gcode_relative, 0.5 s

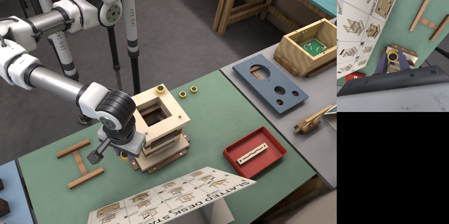R 690 -156 189, -1 0 -100, -82 -57 0, 28. Base. Camera 980 -242 841, -45 34 -83, 53 84 6

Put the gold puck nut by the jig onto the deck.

G91 G1 X-4.9 Y16.6 Z24.1 A0.0 B-0.1 C57.9 S0.0
